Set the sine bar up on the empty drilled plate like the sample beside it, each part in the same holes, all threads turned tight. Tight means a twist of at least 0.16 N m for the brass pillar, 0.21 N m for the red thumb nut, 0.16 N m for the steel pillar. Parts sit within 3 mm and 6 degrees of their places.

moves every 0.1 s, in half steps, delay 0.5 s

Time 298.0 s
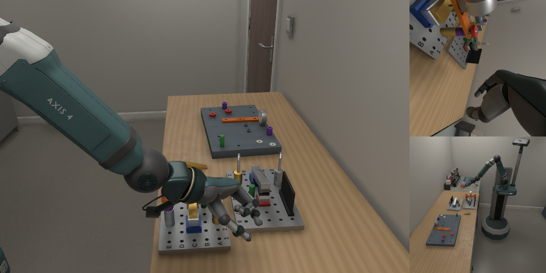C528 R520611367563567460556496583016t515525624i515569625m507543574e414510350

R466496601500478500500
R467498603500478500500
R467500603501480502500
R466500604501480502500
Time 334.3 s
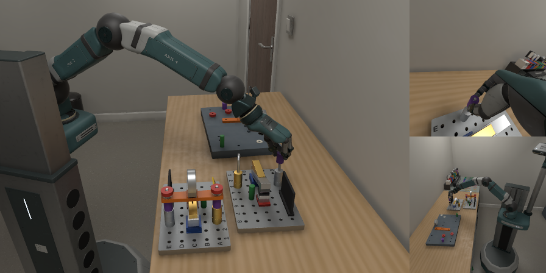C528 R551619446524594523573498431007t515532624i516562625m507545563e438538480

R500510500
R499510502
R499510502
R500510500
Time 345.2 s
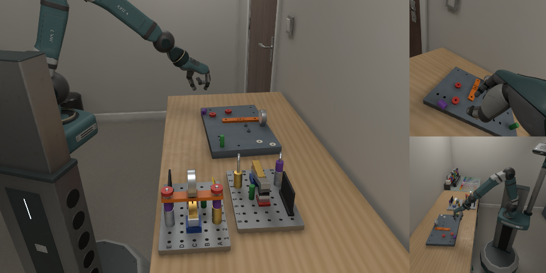C528 R493604551503596527600497498016t515525624i515569625m506543574e394505511

R491498441485494499500
R490498442485494499500
R490500442487496500500
R491500443487496500500
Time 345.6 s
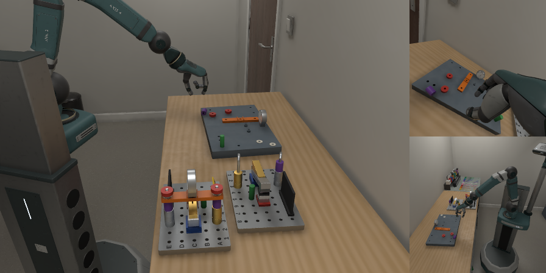C528 R491604538503598517600496502018t515524624i515570625m506543574e390503508

R491500443485494499500
R489500444485494499500
R489500444486496497500
R491500445486496497500
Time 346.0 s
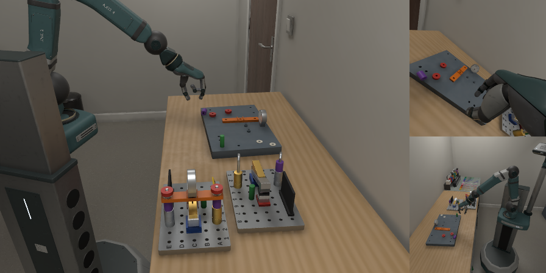C528 R488604525503600507600497506018t515524624i515570625m506543574e387503506

R491500445487496500500
R491500445487496500500
R491500445486496497500
R490500447486496497500
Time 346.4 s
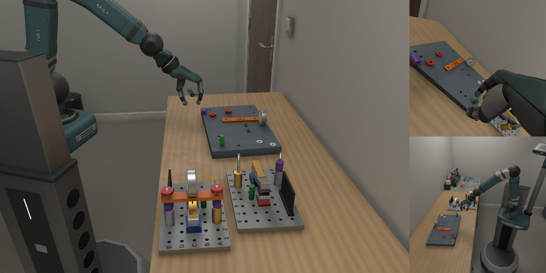C528 R486604514504600497599497510018t515524624i515570625m506543574e384502505

R490500447488496498500
R490500447487498500500
R490500447488498498500
R490500447486498497500
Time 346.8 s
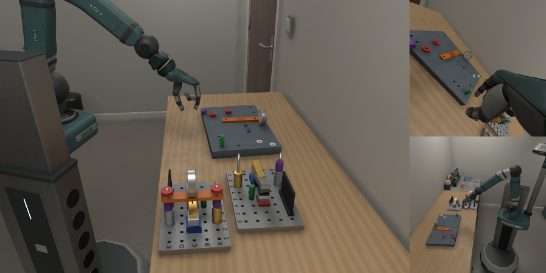C528 R484604502505599487599496513018t515524624i515570625m506543574e382502504

R491500445486498497500
R491500445486498497500
R491500445488500498500
R488500446488500498500
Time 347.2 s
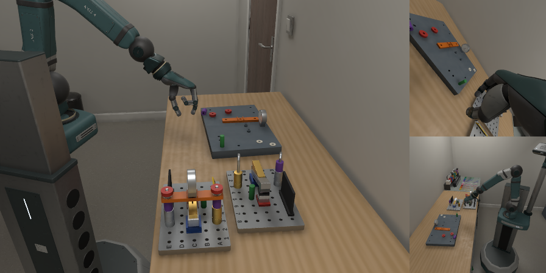C528 R482604491507597478599496516018t515524624i515570625m506543574e380502503

R488502446488500498500
R489502444486500497500
R490500442486502497500
R488500442488502498500
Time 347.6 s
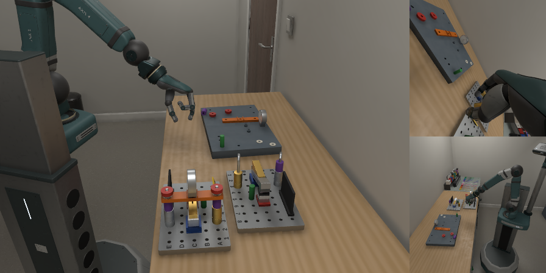C528 R481604480510594469598496518018t515524624i515570625m506543574e379501502

R488500442488502498500
R488502442488504498500
R488500442488504498500
R488500442488504498500
